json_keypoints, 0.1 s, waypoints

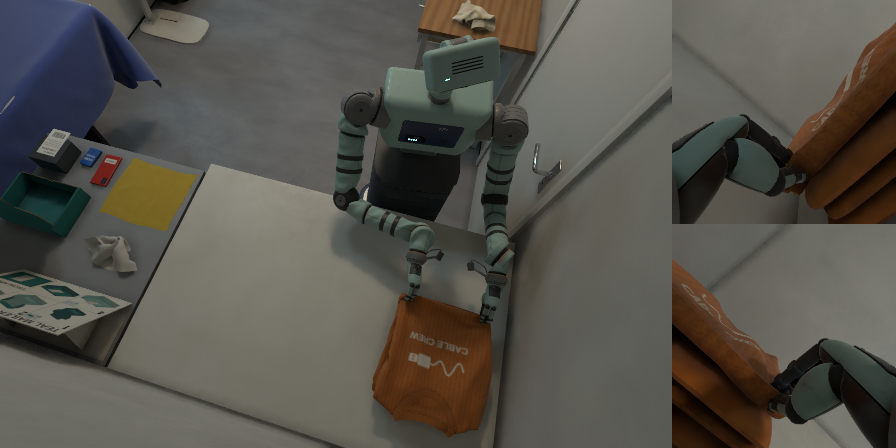R 591 10 88, 64 -8 -76, 76 -10 64, 1, tips 9 27 104, 18 39 104, 4 42 107. L 623 243 87, 65 -2 -76, -76 10 -64, 1, tips 17 -26 105, 18 -41 105, 3 -39 106. Base. Camera 931 -185 1315, -42 -6 -91, -15 99 1
{"right": {"points": [513.8, 19.8, 179.7, 582.7, 11.2, 81.3, 598.4, 9.1, 94.7], "thumb": [8.8, 27.0, 103.8], "index": [18.0, 39.0, 104.4], "middle": [3.5, 41.7, 107.3]}, "left": {"points": [545.1, 245.5, 178.1, 614.7, 244.5, 79.8, 630.7, 242.4, 93.5], "thumb": [17.4, -26.3, 104.9], "index": [18.1, -41.4, 105.3], "middle": [3.4, -38.7, 105.6]}, "base": [0.0, 0.0, 0.000]}

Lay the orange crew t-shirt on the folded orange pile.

{"right": {"points": [506.1, 19.0, 168.1, 575.0, 10.3, 69.8, 590.2, 8.3, 82.7], "thumb": [19.2, 68.0, 79.4], "index": [12.9, 12.0, 85.5], "middle": [5.1, 23.9, 95.7]}, "left": {"points": [537.2, 246.3, 167.1, 607.1, 245.3, 69.1, 622.3, 243.3, 81.9], "thumb": [19.4, -69.9, 78.7], "index": [13.2, -11.3, 85.6], "middle": [5.2, -24.7, 95.9]}, "base": [0.2, 0.0, 0.000]}
